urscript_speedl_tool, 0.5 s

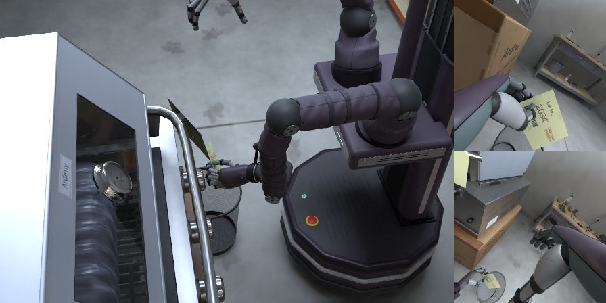R -33 975 1414, 0 100 0, -99 0 -16, 114, tips 15 -24 137, 21 109 141, 4 109 141, -13 110 136, -28 111 118. L -55 1522 1395, -46 40 79, 85 -7 53, 0, tips 19 -53 131, 21 -62 140, 3 -61 139, -13 -81 136, -27 -83 121. Camera 2099, -1 73 69, 100 1 0

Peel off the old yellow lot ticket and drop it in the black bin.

speedl(in_tool([-0.001, 0.000, 0.000, 0.00, 0.00, 0.00]), a=5) # right
rq_move(0) # right
set_thumb([0.000, 0.000, 0.000]) # right
set_index([0.000, 0.000, 0.000]) # right
set_middle([0.000, 0.000, 0.000]) # right
set_ring([0.000, 0.000, 0.000]) # right
set_little([0.000, 0.000, 0.000]) # right
speedl(in_tool([-0.132, -0.004, 0.158, -0.04, -0.12, 0.01]), a=5) # left
rq_move(255) # left
set_thumb([0.000, 0.000, 0.000]) # left
set_index([0.000, 0.000, 0.000]) # left
set_middle([0.000, 0.000, 0.000]) # left
set_ring([0.000, 0.000, 0.000]) # left
set_little([0.000, 0.000, 0.000]) # left
